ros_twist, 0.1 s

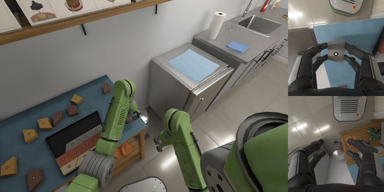R 274 -191 65, 0 0 -100, 0 100 0, 60, tips 18 -38 146, 18 38 147, -18 38 147, -18 -38 147. L 468 -43 71, 0 0 -100, -21 98 0, 37, tips 19 27 146, 18 -27 146, -18 -27 146, -18 27 146. Base. Camera 105 -23 727, 59 -17 -79, -28 -96 0

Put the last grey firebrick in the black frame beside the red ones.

right_twist: {linear: {x: 0.000, y: 0.000, z: 0.000}, angular: {x: 0.00, y: 0.00, z: 0.00}}
right_gripper: {position: 0.060}
right_thumb: {thumb_x: 0.000, thumb_y: 0.000, thumb_z: 0.000}
right_index: {index_x: 0.000, index_y: 0.000, index_z: 0.000}
right_middle: {middle_x: 0.000, middle_y: 0.000, middle_z: 0.000}
right_ring: {ring_x: 0.000, ring_y: 0.000, ring_z: 0.000}
left_twist: {linear: {x: -0.023, y: 0.249, z: 0.002}, angular: {x: 0.00, y: 0.03, z: -0.94}}
left_gripper: {position: 0.022}
left_thumb: {thumb_x: 0.000, thumb_y: 0.000, thumb_z: 0.000}
left_index: {index_x: 0.000, index_y: 0.000, index_z: 0.000}
left_middle: {middle_x: 0.000, middle_y: 0.000, middle_z: 0.000}
left_ring: {ring_x: 0.000, ring_y: 0.000, ring_z: 0.000}
cmd_vel: {linear: {x: 0.000, y: 0.000}, angular: {z: 0.00}}
